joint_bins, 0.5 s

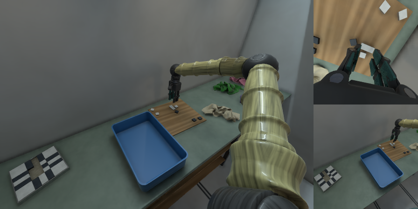R joints 121 62 37 78 -70 -69 -87, 767 -657 112, 0 1 -100, 100 6 0, 36. Torso joints 663. Base. Camera 122 -51 706, 66 -46 -60, -57 -82 0

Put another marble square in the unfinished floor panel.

107 126 125 105 138 144 109 81 128 128 128 128
